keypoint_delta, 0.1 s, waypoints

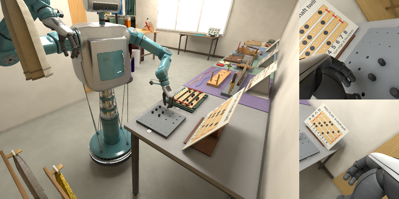R -328 163 638, 0 100 0, 88 0 -47, 33, tips 15 23 124, 24 71 125, 6 70 125. L 144 549 873, 0 100 0, -58 0 82, 24, tips 15 -27 124, 24 -66 125, 6 -66 125. Base. Camera 595, 2 50 86, 100 -4 0

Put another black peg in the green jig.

R500501500504500497497500502t500500500i500501500 L472500465503500495497500501t500500500i500501500m500501500 B500500500
